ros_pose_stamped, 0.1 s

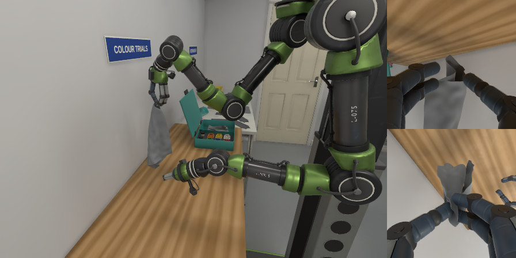R 601 -54 1267, 9 3 -100, -88 48 -6, 0, tips 0 -5 141, 12 8 144, -12 7 144. L 492 98 1025, 55 -60 -58, 73 68 0, 29, tips 0 24 145, 12 -23 147, -12 -23 146. Base. Camera 283 736 1494, 19 -90 -38, -98 -20 0
right_pose: {position: {x: 0.6013, y: -0.0544, z: 1.2670}, orientation: {x: -0.512, y: 0.858, z: -0.010, w: 0.044}}
right_gripper: {position: 0.0000}
right_thumb: {thumb_x: 0.0000, thumb_y: -0.0052, thumb_z: 0.1413}
right_index: {index_x: 0.0115, index_y: 0.0080, index_z: 0.1443}
right_middle: {middle_x: -0.0115, middle_y: 0.0073, middle_z: 0.1440}
left_pose: {position: {x: 0.4922, y: 0.0985, z: 1.0250}, orientation: {x: 0.355, y: 0.814, z: -0.186, w: 0.421}}
left_gripper: {position: 0.0294}
left_thumb: {thumb_x: 0.0000, thumb_y: 0.0238, thumb_z: 0.1451}
left_index: {index_x: 0.0115, index_y: -0.0227, index_z: 0.1467}
left_middle: {middle_x: -0.0115, middle_y: -0.0228, middle_z: 0.1464}
base: {forward: 0.0000, left: 0.0000, turn_left: 0.000}

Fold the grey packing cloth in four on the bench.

right_pose: {position: {x: 0.6069, y: -0.0753, z: 1.2644}, orientation: {x: -0.462, y: 0.885, z: -0.013, w: 0.059}}
right_thumb: {thumb_x: 0.0000, thumb_y: 0.0065, thumb_z: 0.1353}
right_index: {index_x: 0.0115, index_y: -0.0017, index_z: 0.1399}
right_middle: {middle_x: -0.0115, middle_y: -0.0021, middle_z: 0.1395}
left_pose: {position: {x: 0.4909, y: 0.0714, z: 1.0234}, orientation: {x: 0.334, y: 0.823, z: -0.175, w: 0.425}}
left_gripper: {position: 0.0297}
left_thumb: {thumb_x: 0.0000, thumb_y: 0.0240, thumb_z: 0.1452}
left_middle: {middle_x: -0.0115, middle_y: -0.0234, middle_z: 0.1468}
base: {forward: 0.0000, left: 0.0001, turn_left: 0.000}
